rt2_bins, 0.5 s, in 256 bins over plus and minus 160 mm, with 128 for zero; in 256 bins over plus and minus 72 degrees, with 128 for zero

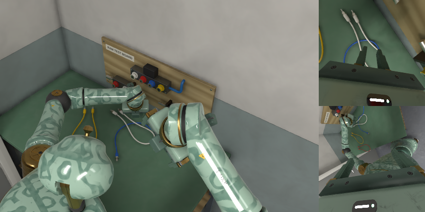R 329 -29 1326, 12 52 -85, 4 -86 -52, 110. L 577 444 877, 23 31 -92, 81 -58 1, 28. Base. Camera 8 -418 1943, 45 55 -70, 79 -61 2

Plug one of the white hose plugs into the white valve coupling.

0 128 128 128 128 128 128 0 119 201 111 123 132 149 189 128 128 128
